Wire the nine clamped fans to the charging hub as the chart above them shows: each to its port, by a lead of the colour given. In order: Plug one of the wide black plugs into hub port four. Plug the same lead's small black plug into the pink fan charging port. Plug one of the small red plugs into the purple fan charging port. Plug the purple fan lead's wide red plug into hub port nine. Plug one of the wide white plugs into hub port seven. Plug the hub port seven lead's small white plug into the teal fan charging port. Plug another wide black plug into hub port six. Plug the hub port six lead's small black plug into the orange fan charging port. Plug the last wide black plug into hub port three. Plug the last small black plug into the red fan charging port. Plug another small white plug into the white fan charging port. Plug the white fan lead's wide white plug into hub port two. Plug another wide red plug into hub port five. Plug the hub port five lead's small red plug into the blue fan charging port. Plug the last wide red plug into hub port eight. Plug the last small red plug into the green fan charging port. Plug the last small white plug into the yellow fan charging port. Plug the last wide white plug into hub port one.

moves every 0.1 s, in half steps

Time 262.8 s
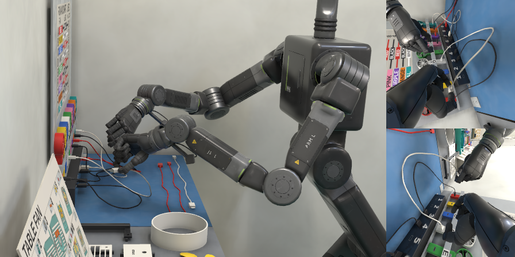C513 R439609663424564487518500402014t517527606i517567608m507543574r491540566l479539560e521589748 L452616619433564463548500412006t516468607i518440607m506454563r490457555l478458550e562611592

L502496502
Re503510492
Re510520483
Re515528476
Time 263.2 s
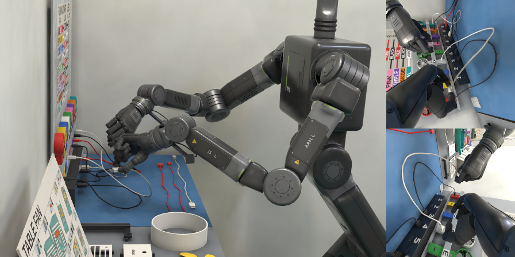C513 R439609663424564486518500402014t517527606i517567608m507543574r491540566l479539560e522591747 L452616619433564463548500412006t516468607i518440607m506454563r490457555l478458550e562611592

hold
hold
hold
R506498529500516500500 L492506529500514500500
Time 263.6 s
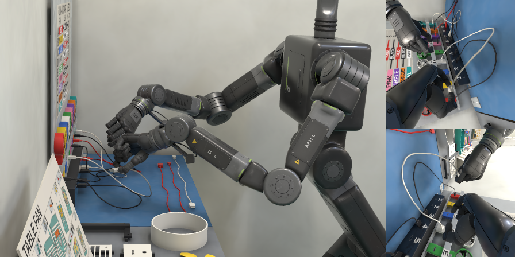C513 R439609663424564486518500402014t517527606i517567608m507543574r491540566l479539560e523593745 L452616619433564463548500412006t516468607i518440607m506454563r490457555l478458550e562611592

R510498559500530498500 L481514559500530500500
R513500581500538498500e541526535 L474518578500538500500e459472483
R512498579500538500500 L474518578500538500500t500491495i503514491
R512500573500534500500 L473522570500536500500t501488494i504516489
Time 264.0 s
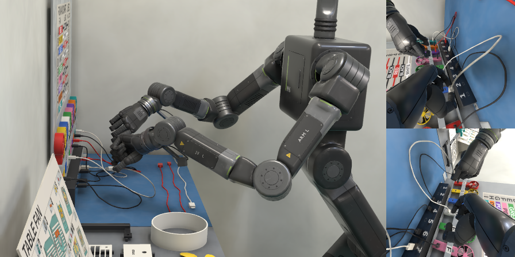C513 R441610679424565505493500400014t517527606i517567608m507543575r491540566l479539560e530597751 L447620634426564480525499403006t516468607i519441607m506454563r490457555l478458550e556607590

R510498561500530502500 L472528564502534500500t501486492i504518487
R508498543502522500500 L466538547502526500500t502483491i504519486e458468503
R507498523500512500500 L461550525502516500500t502481489i505521484e460470505
R503498510500506500500 L456562504t503480488i505522483e466474515
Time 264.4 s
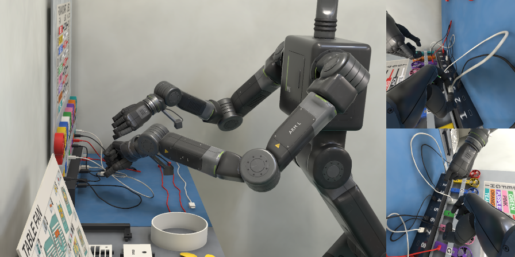C513 R442610687425565515480500402014t517527606i517567608m507543574r491540566l479539560e534600754 L439628643424565492510500401006t515468607i519441607m506454563r490457555l478458550e547601591

R502498502 L455566494
L455556492500500502500
L459544491
L469524496
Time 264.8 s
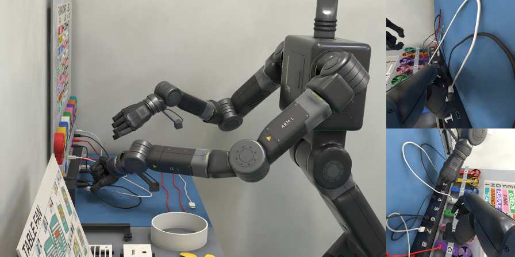C513 R442610687425565516479500402014t517527606i517567608m507543575r491540566l479539560e535600754 L431639641424565493510500400006t515468607i519441607m506454563r490457555l478458550e541597598

L479508497
L492500497t502482490i504521485
Lt502486493i504517488m500500499
Lt501491495i502513491m500500498r500499499l500499499
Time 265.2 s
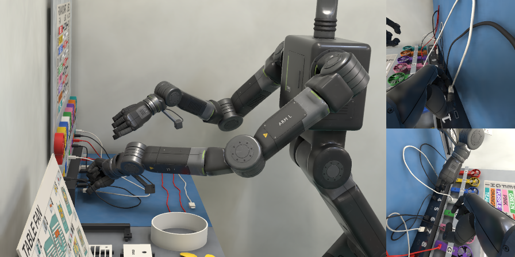C513 R442610687425564515480500402014t517527606i517567608m507543575r491540566l479539560e535600754 L428640641424564493510500400006t515468607i518441607m506454562r490457555l478458550e538595600

Lt501493496i502512492m500500499
Ll500500501
Lt503490494i498511495m500500501r500500501
hold
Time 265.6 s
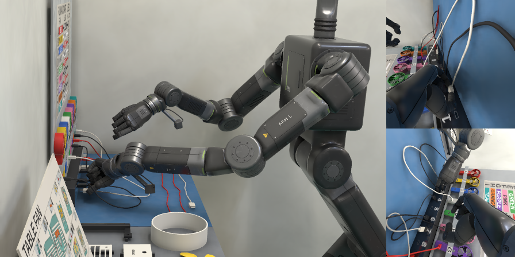C513 R442610687425564515480500402014t517527606i517567608m507543575r491540566l479539560e535600754 L428640641424564493510500400006t517468607i518440608m506454562r490456555l478458551e539595600

R502498498 L502498498
hold
hold
hold
L496494499498500500500
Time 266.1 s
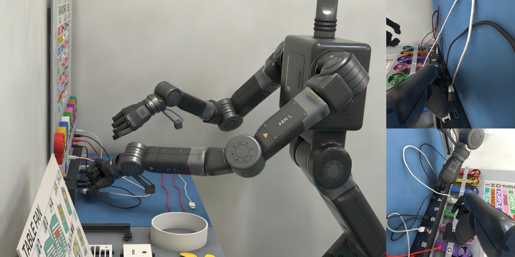C513 R442610687425564515480500402014t517527606i517567608m507543575r491540566l479539560e535600754 L428640641424564492510500400006t517468607i518441608m506454562r490456556l478458551e538595600

L492494497
L489494495498500500500
L492496497498500498500
L496494497
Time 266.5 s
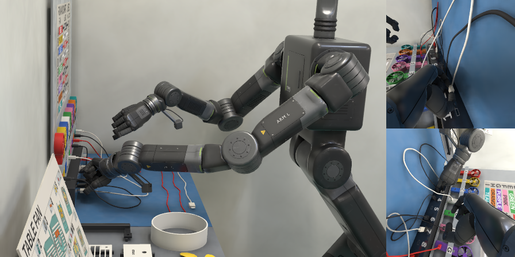C513 R442610687425564515480500402014t517527606i517567608m507543575r491540566l479539560e535600754 L426640640424565491510498400006t518468607i518441608m506454562r490456556l478458551e536592602

L497496496
L498498498
R502498498 L496498503t501488493i503513493
L496498501t500486492i503515491
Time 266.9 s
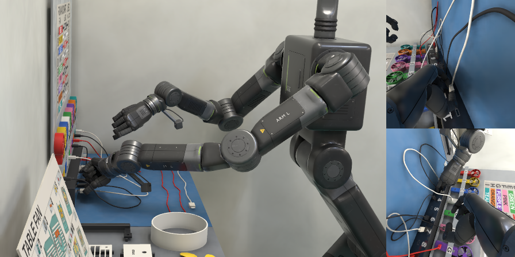C513 R442610687425564515480500402014t517527606i517567608m507543575r491540566l479539560e535600754 L425640641424565491510498401005t518468607i520441608m506454562r490456556l478458551e536592602

L497496494t501484491i503517490
L497498496t501486493i500515492
L496498499498500502500t502484491i502517490
L494496497496504501500t502482489i503519488
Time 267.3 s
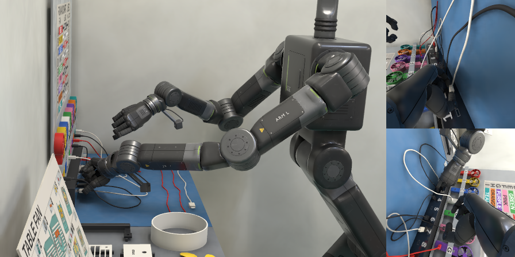C513 R442610687425564515480500402014t517527606i517567608m507543575r491540566l479539560e535600754 L425640641424565491509498400006t518468607i518441608m506454562r490456556l478458551e535591603

L493498493494506501500t503479488i504521486
L493500491502502500500t502477485i505523484
L493504493510494503500
L491496493508490501500
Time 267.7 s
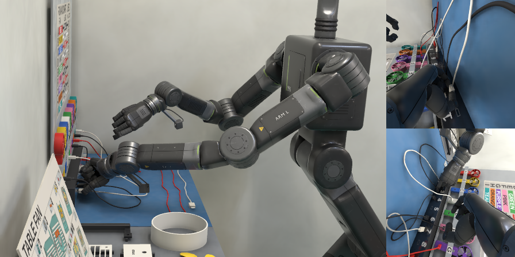C513 R442610687425564515480500402014t517527606i517567608m507543575r491540566l479539560e535600754 L424640641424564493509500400005t519468607i519441608m506454562r490456556l478458551e534590604

L491490495500490500500
L489494493496496501500
L491504493498502502500
L491502493500504502500
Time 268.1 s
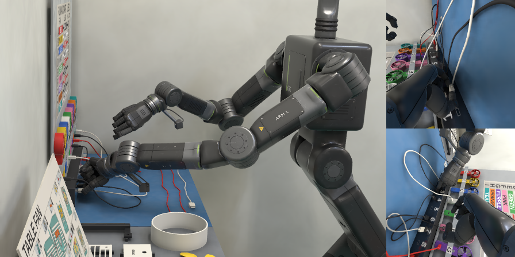C513 R443609687425564515480500402014t517527606i517567608m507543575r491540566l479539560e535600753 L424640641424564492510499401005t519468607i519440608m506454562r490456556l478458551e534590604

L491498493
hold
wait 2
L493498495t500483491i503519489
L495496495502500502500t500494497i501507497
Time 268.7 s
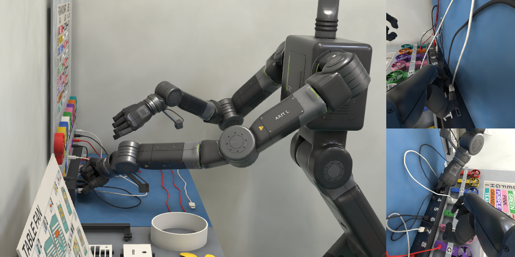C513 R442609687425564515480500402014t517527606i517567608m507543575r491540566l479539560e535600753 L424640641424565492509499400005t519468607i519440608m506454562r490456556l478458551e534590604

L499496496t500501500i499500500
L501498496t500502500i500499500
L506500499500498500500t500503500i500498500
L512502500i500498500
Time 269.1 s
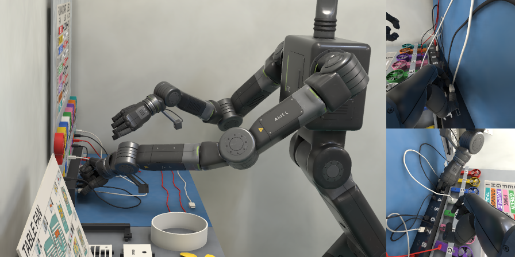C513 R442610687425565515480500402014t517527606i517567608m507543575r491540566l479539560e535600754 L424640640424564493510500400008t519470607i519439608m506454562r490456556l478458551e535591604

L518502502t500502500i500497500
L524504501t500501500
L522502501
L520500501t499499500i499499500m500501505r500502503l501502503
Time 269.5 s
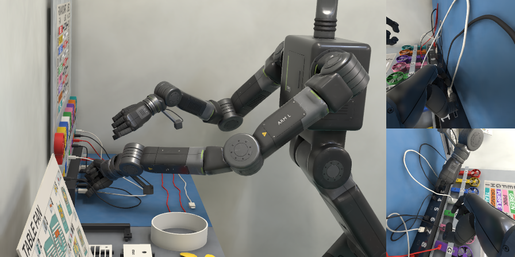C513 R442610687425564515480500402014t517527606i517567608m507543575r491540566l479539560e535600754 L427641641424564492510500401011t519471607i519436608m506454562r490456556l478458551e538594601

L514496502m500501506r500501503l501503504
Lm500500506r500501505l500501503
Lt499499500m500500506r500501503l500500502
Lm500501505r500503504
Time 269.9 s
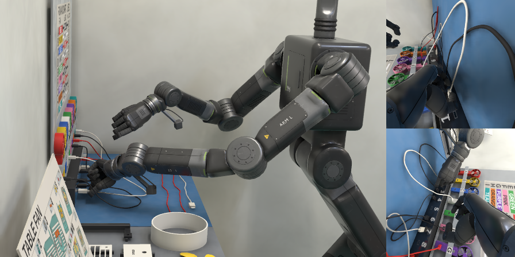C513 R442610687425564515480500402014t517527606i517567608m507543575r491540566l479539560e535600754 L429641641424564492510500401010t518471607i518435608m506455570r490458561l478460555e539596600

Lm500500502r500502504l501500502
Lt500495500i501506500m500501503r500500504l501501504
hold
Li501506500
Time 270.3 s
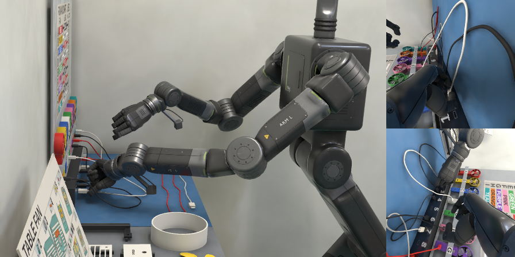C513 R442610687425564515480500402014t517527606i517567608m507543575r491540566l479539560e535600754 L429641641424564492510500401003t518467607i518440609m506457574r490460566l479461559e539595600

Li500504499
hold
Lt500498500
Lt499497500
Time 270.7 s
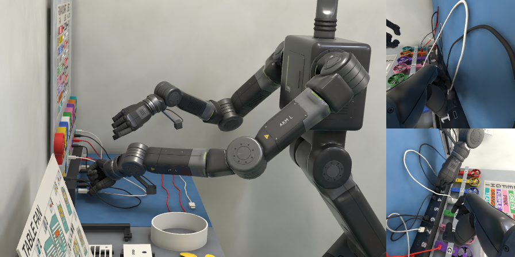C513 R442610687425564515480500402014t517527606i517567608m507543575r491540566l479539560e535600754 L429641641424564492510500401000t518464607i518443608m506457574r490459566l479461559e539595600

Lt500500499i501502499m500500499
L502498500t500497497i501506497m500500497r500500498l500500498
Lt500501500i500501500m500499500r500501500l500500501
Lt500497499i500502499m500499500r500500499l501500500
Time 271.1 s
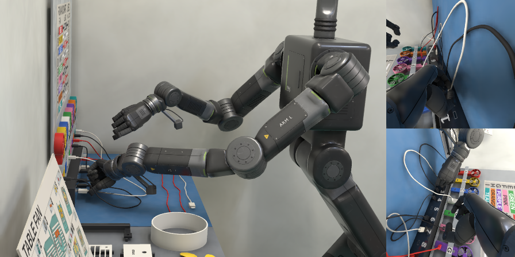C513 R442610687425564515480500402014t517527606i517567608m507543575r491540566l479539560e535600754 L429641641424564492510500401000t518463606i519446607m506457573r490460565l478461559e539595600

Lt501495498i501504498m500500497r500500497l501499497
L500498498t500499501i500498501m500500501r500500501l500500501
L496498499l500500502
L492496497i499498501r500500502l500500502
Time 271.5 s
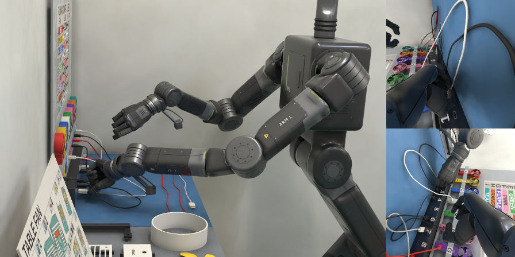C513 R442610687425564515480500402014t517527606i517567608m507543575r491540566l479539560e535600754 L428641641424564492510500400000t518462606i519444608m506456574r490460566l479461560e539595600

L487494496i499499501
L487494494
L483492492t498501501
L481490490
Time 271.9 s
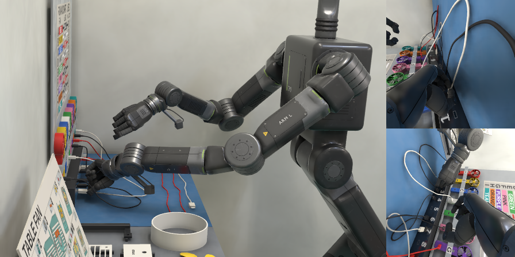C513 R443609687425564515480500402014t517527606i517567608m507543575r491540566l479539560e535600754 L428641641424565493510500400000t519461606i519443608m506456574r490460566l479461559e538594601

L479488491t497501502
L483494496t497501502
L483498496
Lt496501502
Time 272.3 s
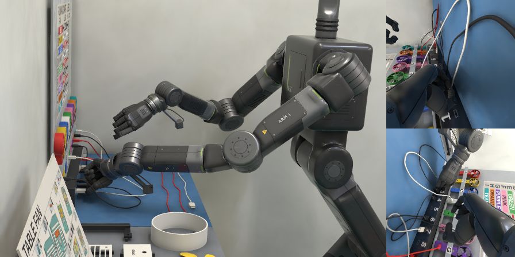C513 R443609687425564515480500402014t517527606i517567608m507543575r491540566l479539560e535600754 L427640641424565493509500400000t519462605i519443607m506456574r490460566l479461559e536592602

L485498494t495502503
L487496494
hold
Lt494502503
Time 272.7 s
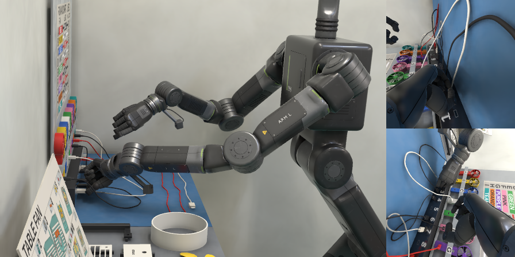C513 R443609687425564515480500402014t517527606i517567608m507543575r491540566l479539560e535600753 L427640641424565493510500400000t519461606i519444608m506456574r490460566l479461559e537593602

Li500500502
L485496494
Lt493503503
Li499500502
Lt493507503i499496501
R498500498502500500500 L487496494t493514503i498489501
L491496495t492516505i497487501
R498500498 L495496495t493517505i498488501
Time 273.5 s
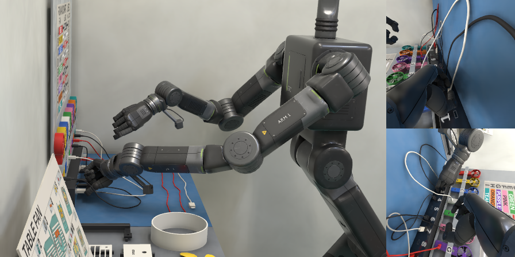C513 R443609687425564516480500402014t517527606i517567608m507543575r491540566l479539560e535600753 L427641641424565493510500400006t518467605i517435609m506456574r490460566l479461559e537593602

L499494494t493514504i500497499
L505490493t493512503i500503499
L522486501t503498499e514510472
R506496501 L535472504t506493498e523516459
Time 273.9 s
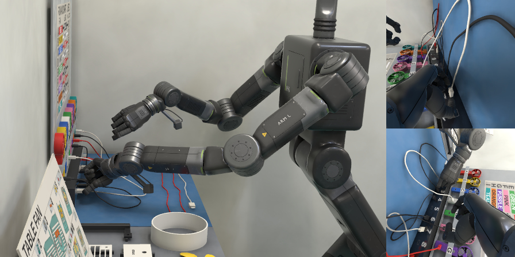C513 R442610687425564516480501402014t517527606i517567608m507543575r491540566l479539560e534600753 L427640640424564492510500401021t511480609i517433608m506456574r490460566l479461559e538594600

R508496503500504502500 L543456504t505492498i500501500
R513502510500510502500 L549440506
R516504518500516500500 L551426505t501498499
R524508527500522500500 L551414505
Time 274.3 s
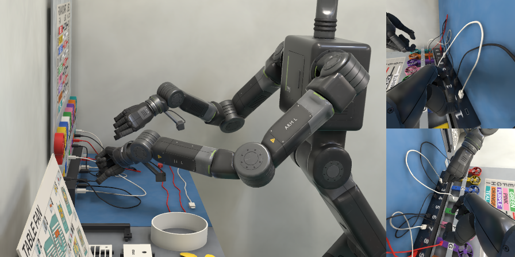C513 R444611689426564520474500403014t517527606i517567608m507543575r491540566l479539560e537602754 L436629642424564492510500401011t517472607i517434608m506456574r490460566l479461559e544598590

R526508531500524500500 L551412505
R530512532500528500500 L550426499500492500500
R528510533500528500500 L549448492500482498500
R528510533500528500500 L546476482500472498500
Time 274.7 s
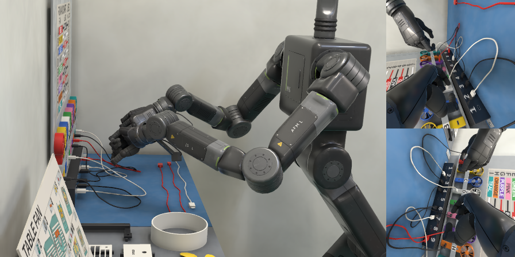C513 R449613696430564532458500409014t517527606i517567608m507543575r491540566l479539560e543606753 L446615641424564488515500401011t517472606i517434608m506456574r490460566l479461559e549599585

R528510533502528500500 L545494476500464500500
R528510533502528500500 L545506472500460500500
R530510532500528500500 L544506470500458500500
R531510534500528502500 L544508470500458500500
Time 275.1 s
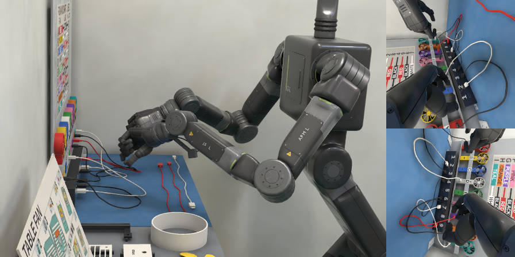C513 R455615703438564545442500419014t517527606i517567608m507543575r491540566l479539560e549610751 L455615635430565470540500408011t517472606i517434608m506456574r490460566l479461559e557607587

R528510533500528502500 L545510472498458500500
R528510533502528500500 L546510470498458500500
R528512533502528500500 L546508470498458500500e535522520
R528510533500528500500 L544510470500460500500e528518514
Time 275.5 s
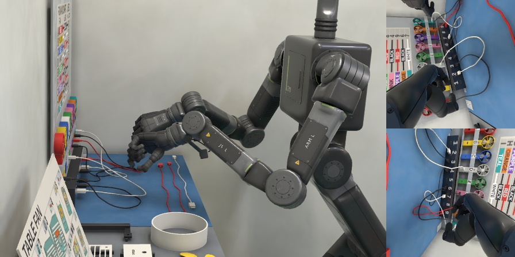C513 R460618710447564556428500431014t517527606i517567608m507543575r491540566l479539560e555613749 L464617629441565452563500423011t517472606i517434608m506456574r490460566l479461559e566613593

R528510533500528500500 L543510472500460500500e521512509
R528512533502528500500 L545510472500458500500e517510508
R528510533502528500500 L544506470498458500500e510504501
R528512533500528500500 L544510470498458500500e508504501
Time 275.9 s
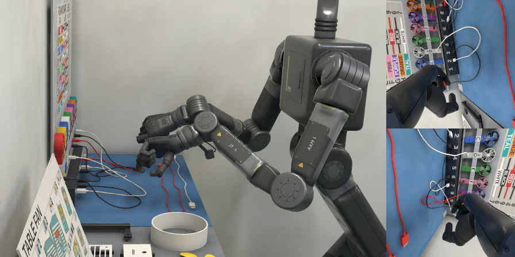C513 R466620717458564565416500446014t517527606i517567608m507543575r491540566l479539560e560616747 L473619623456565437582500443011t517472606i517434608m506456574r490460566l479461559e569615594

R526510533500528500500 L544510470498460500500e509506507
R526512533500528500500 L543510470500460500500e507504507
R526510533502528500500 L544510470500458498500e501502506
R526512533502528500500 L543510470500458498500e501502510
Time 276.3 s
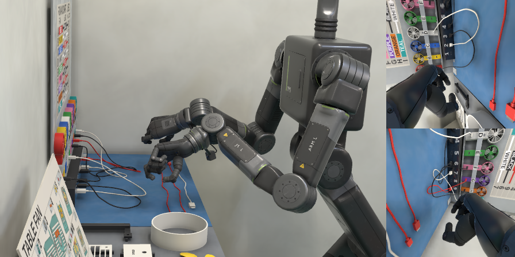C513 R472622724471564571407500462014t517527606i517567608m507543575r491540566l479539560e564618745 L482621617475564428595500467011t517472606i517434608m506456574r490460566l479461559e571616594

R524516531502526500500 L543510470500460498500
R519526526500526500500 L539518471500460500500
R515536520500526500500 L535528471498460500500
R508548513500526500500 L525546475498462498500
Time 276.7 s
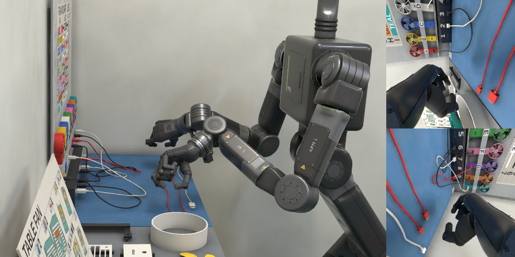C513 R476627729484564575402500479014t517527606i517567608m507543575r491540566l479539560e567619742 L491625611495564424600500494011t517472606i517434608m506456574r490460566l479461559e573617598

R501552510500524500500 L515560478500466498500
R497546506500518500500 L506558483500476500500
R499532504502512500500 L502546488500484500500
R498514502 L501524494500492500500
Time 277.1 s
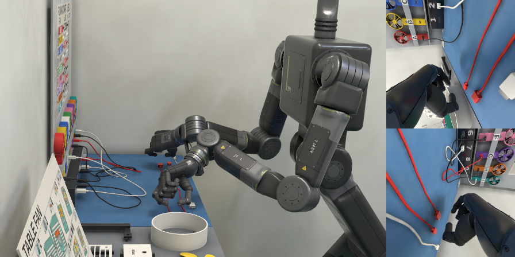C513 R477636731494564577400500492014t517527606i517567608m507543575r491540566l479539560e568620738 L493636607509564424599500512011t517472606i517434608m506456574r490460566l479461559e575619602

R500504498500502500500
R500498498
hold
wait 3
R498500500 L498500498
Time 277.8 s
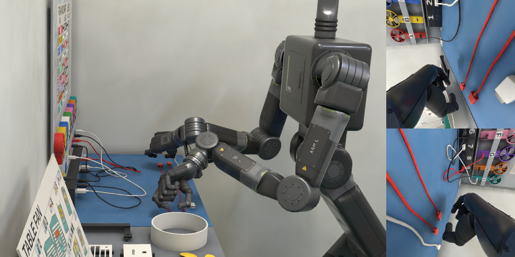C513 R477637731495564577400500493014t517527606i517567608m507543575r491540566l479539560e568620737 L493637607510564424599500513011t517472606i517434608m506456574r490460566l479461559e575619602

hold
hold
L500498500
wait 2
R500516502500496500500 L498518500500502500500
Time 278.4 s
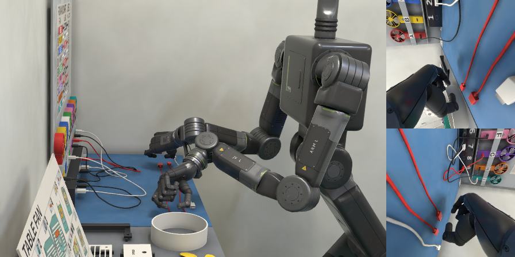C513 R477637731495564577400500493014t517527606i517567608m507543575r491540566l479539560e568620737 L493637607510564424599500513011t517472606i517434608m506456574r490460566l479461559e575619602

R501534504498492500500 L496534501500504500500
R503540504498492500500 L498538500500504500500
R502532502500494500500 L498526498
R502522500 L490516497
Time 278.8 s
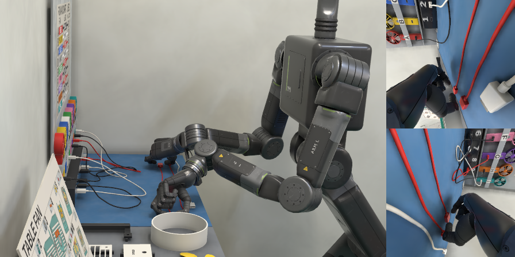C513 R477644732491564576401500488014t517527606i517567608m507543575r491540566l479539560e570620739 L492643607509564424599500511011t517472606i517434608m506456574r490460566l479461559e576619602

R500516500 L481510496
R500512500 L488512498
R500510498 L498518500
R500510498 L504516499
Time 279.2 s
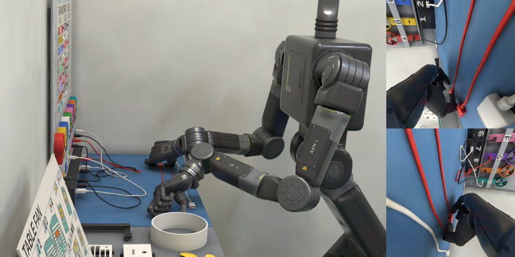C513 R476645732490564576401499488014t516527606i517567607m507543575r491540566l479539560e571620740 L490645607508564424599500511011t516471606i517434608m506456574r490460566l479461559e575619603

Rt502500501i500501501
R500510498 Lt502501500
Rt502499501 Lt503501500
Lt503501501i500501500
Rt502504501i501496501 Lt502497500i500505500
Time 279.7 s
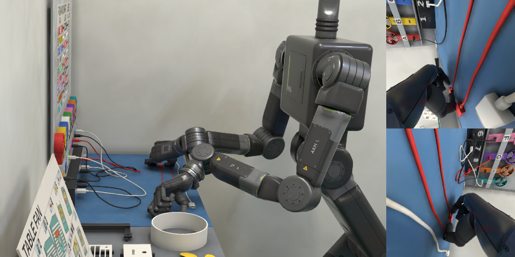C513 R476645732490564576401499488013t516527606i517567607m507543575r491540566l479539560e571620740 L490645607508565424599501511011t516471606i517434607m506456574r490460566l479461559e575619603

Lt502496500
Ri500495500 Lt502496500i501505500
Rt501503500i500495500 Li501505500
Ri501495500 L504512501i501505500
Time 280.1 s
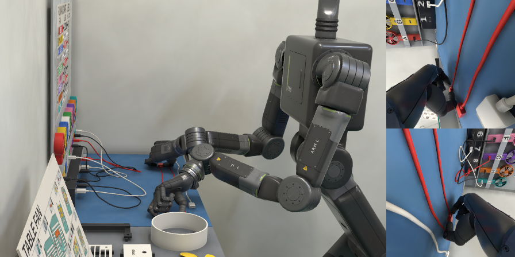C513 R476645732490564576401499488009t516530607i517565608m507543574r491540566l479539560e571620739 L490645607507565424599501511006t517467606i517435608m506456574r490460566l479461559e575619603

R502512500500500498500t502503500i501494500 Le499500494
Rt501503500 Lt501498500i501506499
Rt501503500i501494500
Ri501494499 Lt501498500i501506499
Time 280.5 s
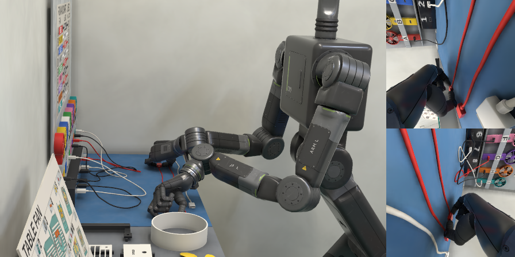C513 R476645732489564576401498488006t517532607i517564609m507543574r491540566l479539560e571620739 L490645607507564424599502511005t517466606i517436609m506456574r490460566l479461559e575619602

Rt501503500i501494499
Rt501498500i500498499 Lt501498500i501506499
Rt502507496i502490495m500500498r500500499l500500498
Rt503515491i504482489m500500497r500500497l501500497 Lt501500500
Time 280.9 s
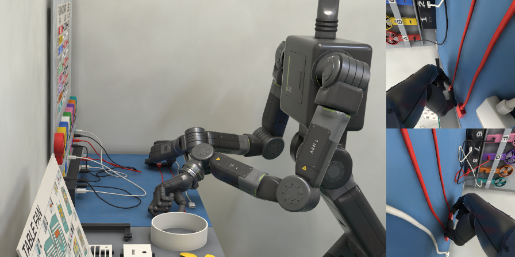C513 R476645732489564576401498488005t517533606i518563608m507543574r491540566l478539559e571620739 L490645607507564424599502511003t517465606i518437609m506456574r490460566l479461559e575619602

Rt504521487i505477485m500500497 Lt501503500i501506499
Ri505478486m500500497r500500497l501501497
Rm500500497r500500497
Rm500500497l500500498 Li501506500
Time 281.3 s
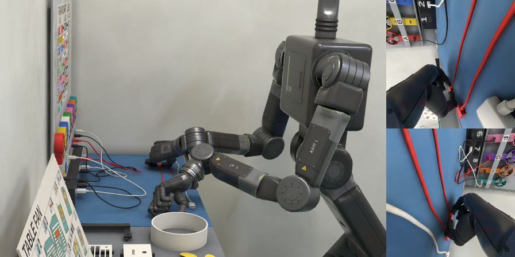C513 R476645732490564576401498488003t517534606i518562608m507543569r491540561l479540555e571620740 L490645607507564424599502511004t517467606i518438609m506456574r490460566l479461559e575619602

Ri505477486m500500497r499500497l500500498
Li501506499
Rm500500497r500501497l500501498 Li501507499
hold
Rm500500497r500501498l500501498
